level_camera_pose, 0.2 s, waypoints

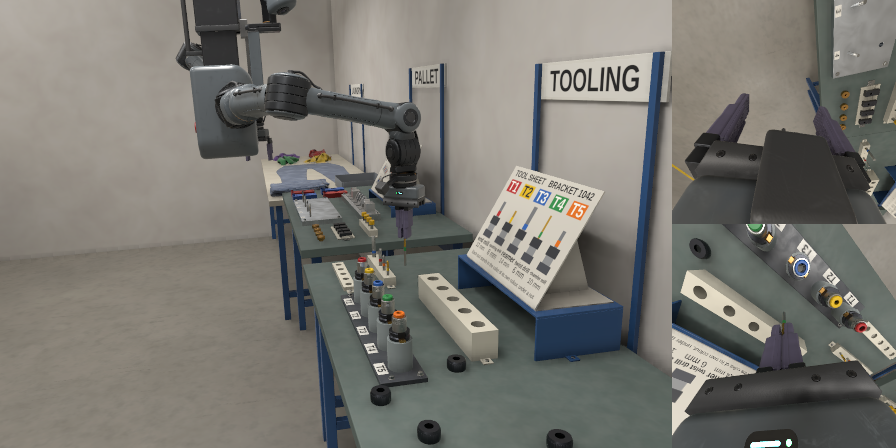R 155 367 1318, 0 100 1, -85 0 53, 5. L -352 281 2351, 0 100 0, 97 0 -26, 94. Base. Camera 1446, -1 25 97, 100 5 0
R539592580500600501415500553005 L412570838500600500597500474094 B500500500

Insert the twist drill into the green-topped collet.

R535592567500600500415500553000
